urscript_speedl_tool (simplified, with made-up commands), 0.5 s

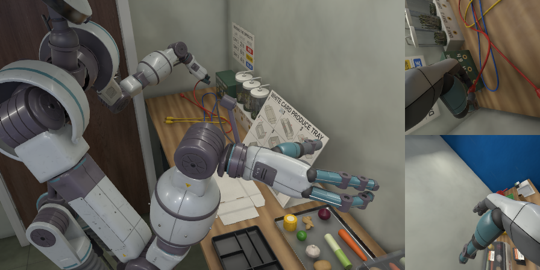R 222 405 528, 91 21 35, 35 2 -94, 119, tips 21 -14 152, 30 130 154, 6 130 155. L -39 808 1913, 27 65 71, -71 -37 60, 4, tips 24 -41 133, 27 -74 136, 9 -56 78. Base. Camera 1730, -3 53 85, 100 6 0

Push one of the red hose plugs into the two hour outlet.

right: speedl(in_tool([0.000, 0.000, 0.000, 0.00, 0.00, 0.00]), a=5)
right: rq_move(0)
right: set_thumb([0.000, 0.000, 0.000])
right: set_index([0.000, 0.000, 0.000])
right: set_middle([0.000, 0.000, 0.000])
left: speedl(in_tool([0.012, -0.108, 0.010, 0.33, -0.18, 0.83]), a=5)
left: rq_move(255)
left: set_thumb([0.000, 0.000, 0.000])
left: set_index([0.000, 0.000, 0.000])
left: set_middle([0.000, 0.000, 0.000])
set_base([0.000, 0.000, 0.000])
